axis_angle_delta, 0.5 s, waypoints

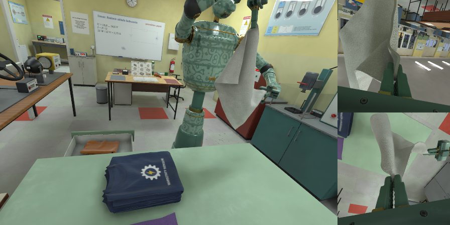R 460 -54 1585, 18 16 -97, -60 80 2, 5. L 459 176 1252, 50 -86 -6, 86 50 0, 3. Base. Camera 1132 -632 1459, -86 29 -41, 26 96 13

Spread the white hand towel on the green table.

right position: -1.8 -3.1 -2.3; rotation: 0.34 -0.36 0.87 16.5; gripper: 0.7
left position: -2.3 3.0 5.1; rotation: 0.90 0.20 -0.38 19.9; gripper: 0.5
base: 0.0 0.0 0.0
